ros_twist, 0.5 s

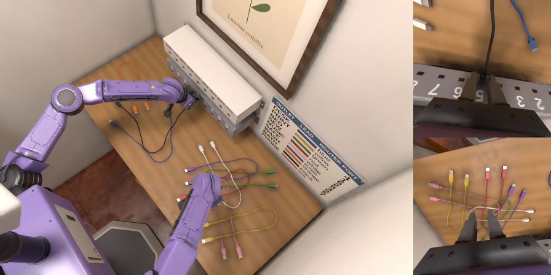R 519 -138 173, 11 0 -99, 0 100 0, 26. L 733 235 120, 50 1 -87, 0 100 0, 27. Base. Camera 355 -303 1220, 26 31 -91, 78 -63 1

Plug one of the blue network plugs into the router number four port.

right_twist: {linear: {x: 0.000, y: 0.000, z: 0.000}, angular: {x: 0.00, y: 0.00, z: 0.00}}
right_gripper: {position: 0.026}
left_twist: {linear: {x: -0.029, y: 0.000, z: 0.038}, angular: {x: 0.00, y: 0.00, z: 0.00}}
left_gripper: {position: 0.027}
cmd_vel: {linear: {x: 0.000, y: 0.000}, angular: {z: 0.000}}
